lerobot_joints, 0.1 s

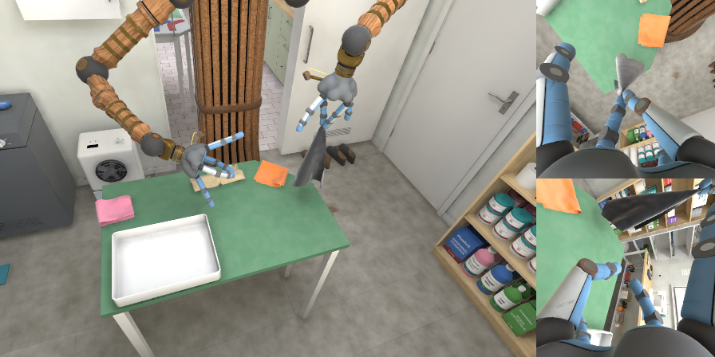R joints 85 57 -113 104 122 -38 -18, 616 -189 1072, 35 87 -35, 89 -19 42, 29, tips 0 -24 179, 146 0 158, 0 24 179, -146 0 158. L joints 42 114 -108 109 112 -62 71, 647 145 1267, -1 -11 -99, -97 -23 3, 0, tips 0 6 182, 115 0 177, 0 -9 183, -115 0 177. Torso joints 556. Base. Camera 1398 -402 1860, -64 30 -70, 34 94 9
{"right_j1.pos": 85.4, "right_j2.pos": 56.7, "right_j3.pos": -113.1, "right_j4.pos": 104.1, "right_j5.pos": 122.0, "right_j6.pos": -38.3, "right_j7.pos": -18.2, "right_grip.pos": 15, "right_thumb_x.pos": 0.0, "right_thumb_y.pos": -24.0, "right_thumb_z.pos": 179.1, "right_index_x.pos": 145.6, "right_index_y.pos": 0.0, "right_index_z.pos": 158.0, "right_middle_x.pos": 0.1, "right_middle_y.pos": 24.1, "right_middle_z.pos": 179.3, "right_ring_x.pos": -146.1, "right_ring_y.pos": 0.1, "right_ring_z.pos": 157.5, "left_j1.pos": 42.0, "left_j2.pos": 113.5, "left_j3.pos": -107.6, "left_j4.pos": 109.2, "left_j5.pos": 111.8, "left_j6.pos": -61.7, "left_j7.pos": 71.4, "left_grip.pos": 0, "left_thumb_x.pos": 0.0, "left_thumb_y.pos": 6.0, "left_thumb_z.pos": 181.9, "left_index_x.pos": 115.4, "left_index_y.pos": 0.2, "left_index_z.pos": 177.3, "left_middle_x.pos": -0.1, "left_middle_y.pos": -8.7, "left_middle_z.pos": 183.2, "left_ring_x.pos": -115.1, "left_ring_y.pos": -0.3, "left_ring_z.pos": 177.0, "t1.pos": 555.8, "forward.pos": 0.0, "left.pos": 0.0, "turn_left.pos": 0.0}

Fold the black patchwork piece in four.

{"right_j1.pos": 83.9, "right_j2.pos": 54.0, "right_j3.pos": -110.6, "right_j4.pos": 99.4, "right_j5.pos": 126.7, "right_j6.pos": -45.3, "right_j7.pos": -20.8, "right_grip.pos": 15, "right_thumb_x.pos": 0.0, "right_thumb_y.pos": -24.1, "right_thumb_z.pos": 179.0, "right_index_x.pos": 145.8, "right_index_y.pos": 0.0, "right_index_z.pos": 157.4, "right_middle_x.pos": 0.1, "right_middle_y.pos": 24.2, "right_middle_z.pos": 179.2, "right_ring_x.pos": -145.8, "right_ring_y.pos": 0.1, "right_ring_z.pos": 157.6, "left_j1.pos": 40.8, "left_j2.pos": 111.7, "left_j3.pos": -104.2, "left_j4.pos": 110.1, "left_j5.pos": 109.5, "left_j6.pos": -66.2, "left_j7.pos": 74.3, "left_grip.pos": 0, "left_thumb_x.pos": 0.0, "left_thumb_y.pos": -14.5, "left_thumb_z.pos": 170.4, "left_index_x.pos": 115.2, "left_index_y.pos": 0.2, "left_index_z.pos": 177.5, "left_middle_x.pos": 0.2, "left_middle_y.pos": 22.7, "left_middle_z.pos": 164.7, "left_ring_x.pos": -115.2, "left_ring_y.pos": -0.3, "left_ring_z.pos": 176.9, "t1.pos": 556.4, "forward.pos": 0.0, "left.pos": 0.0, "turn_left.pos": 0.0}
